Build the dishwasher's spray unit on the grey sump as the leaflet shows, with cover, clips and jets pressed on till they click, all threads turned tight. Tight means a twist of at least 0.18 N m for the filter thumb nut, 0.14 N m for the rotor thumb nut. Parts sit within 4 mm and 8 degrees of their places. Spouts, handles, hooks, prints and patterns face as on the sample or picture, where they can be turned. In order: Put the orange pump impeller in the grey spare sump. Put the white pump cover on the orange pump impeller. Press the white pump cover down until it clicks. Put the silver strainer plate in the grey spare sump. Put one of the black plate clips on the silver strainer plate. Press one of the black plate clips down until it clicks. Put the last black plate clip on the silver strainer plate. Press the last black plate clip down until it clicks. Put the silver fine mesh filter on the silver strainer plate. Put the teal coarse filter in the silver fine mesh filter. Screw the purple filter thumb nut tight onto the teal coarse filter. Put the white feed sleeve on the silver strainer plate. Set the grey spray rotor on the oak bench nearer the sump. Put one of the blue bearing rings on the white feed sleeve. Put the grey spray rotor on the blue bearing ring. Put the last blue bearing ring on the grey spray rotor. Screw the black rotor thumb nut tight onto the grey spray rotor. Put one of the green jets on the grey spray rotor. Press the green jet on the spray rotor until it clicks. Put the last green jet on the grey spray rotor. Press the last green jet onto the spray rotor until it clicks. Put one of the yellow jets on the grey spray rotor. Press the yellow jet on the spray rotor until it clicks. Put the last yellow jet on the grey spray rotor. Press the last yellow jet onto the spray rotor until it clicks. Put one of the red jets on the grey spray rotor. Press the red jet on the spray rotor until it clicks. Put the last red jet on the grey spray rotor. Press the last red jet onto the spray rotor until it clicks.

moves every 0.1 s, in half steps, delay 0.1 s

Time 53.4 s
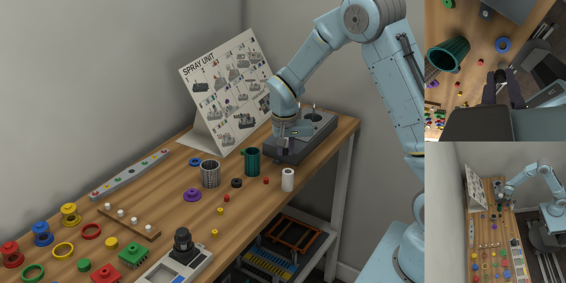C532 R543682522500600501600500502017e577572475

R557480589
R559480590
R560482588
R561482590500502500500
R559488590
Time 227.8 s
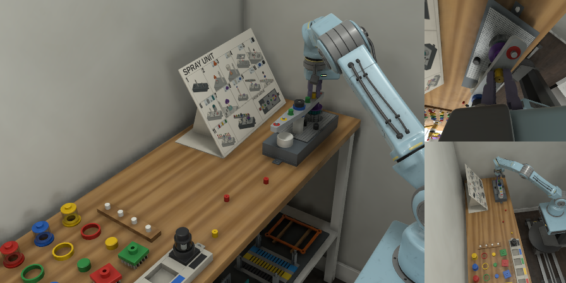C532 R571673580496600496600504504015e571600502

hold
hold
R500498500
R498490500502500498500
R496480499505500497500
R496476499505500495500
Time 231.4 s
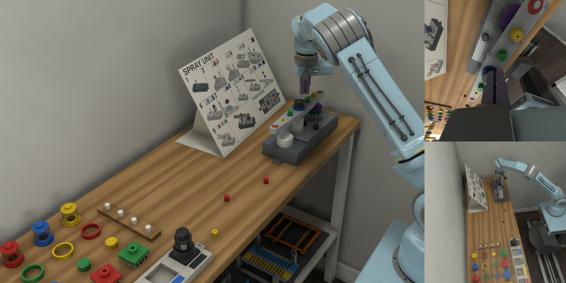C532 R557663560500600501600500506003e562585482

R439504410
R440510412498496500500
R440516412e475480435
R442520415500496500500e475484437
R442524415500496500500e478486439
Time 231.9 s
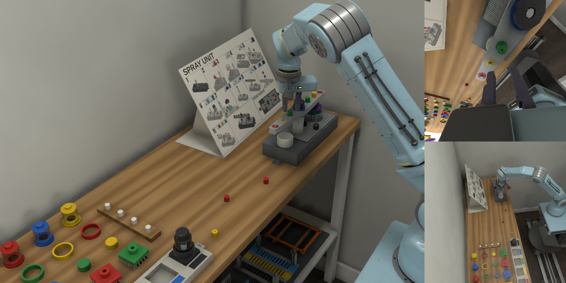C532 R543665538500600500600500509025e556578463

R442526415498496500500e482490444
R442530415498496500500e481494446
R442532415500496502500e479496447
R444534415500496502500
R444534417500496500500
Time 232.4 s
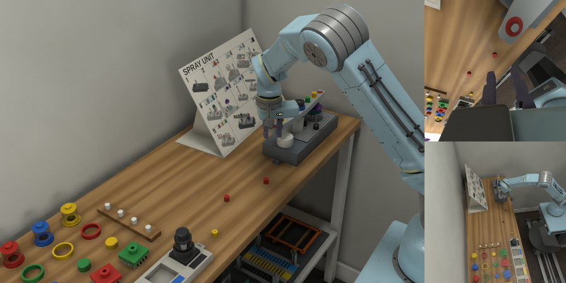C532 R527673515499600500599500513025e550576448

R444534417500496500500
R442534415498496500500
R444534417498496500500
R442536416500496500500
R444536415500496500500e471520446
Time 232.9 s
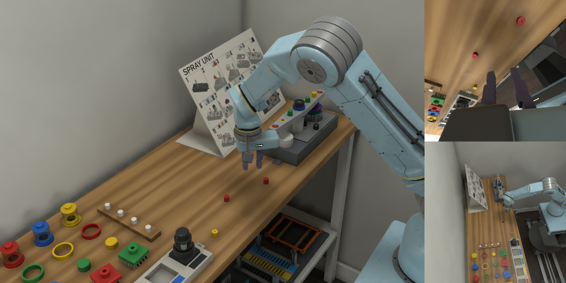C532 R512682492500600500599500517025e544579435

R444534417500496500500
R444534417500496500500
R444534417500496500500
R447532421500496500500
R452528428500496502500
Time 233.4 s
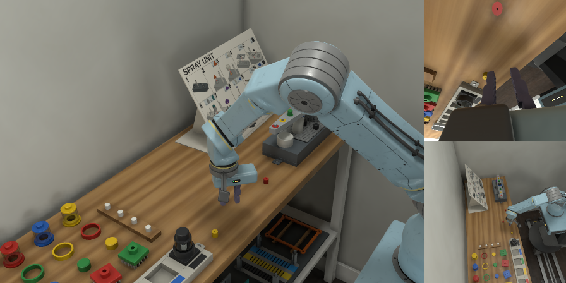C532 R495692467500600500598500520025e536586421

R466526451
R484522477
R495516493
R498508498
hold
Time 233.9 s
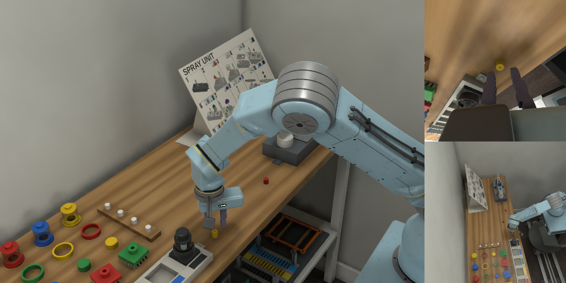C532 R490697460500600500598500521025e534589418

hold
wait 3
R500510500
R500520502
R500526502
R500524500
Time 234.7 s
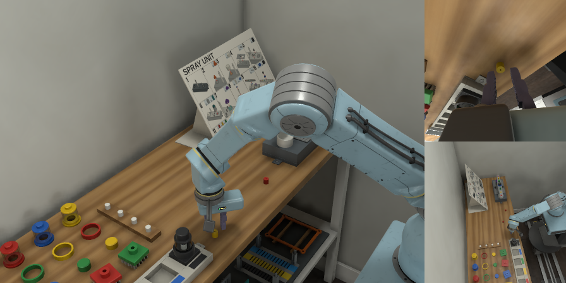C532 R490700460499600500598500521025e532591419

R500520500
R500518500
hold
R500504500
R500502500e497506493
